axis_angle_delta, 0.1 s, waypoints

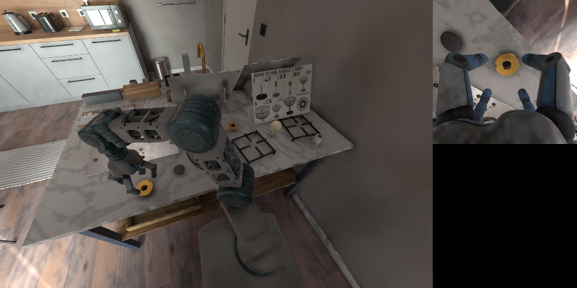R 362 404 965, 0 0 -100, -6 100 0, 97, tips 0 -58 158, 58 0 158, 0 58 158, -57 0 157. Base. Head -11 49. Camera 16 149 1518, 64 -12 -76, -18 -98 0

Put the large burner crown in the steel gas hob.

position: -0.1 0.5 -2.4; rotation: 0.12 -0.01 0.99 1.7; gripper: 9.7; thumb: 0.0 0.0 0.0; index: 0.0 0.0 0.0; middle: 0.0 0.0 0.0; ring: 0.0 0.0 0.0
base: 0.0 0.0 0.0
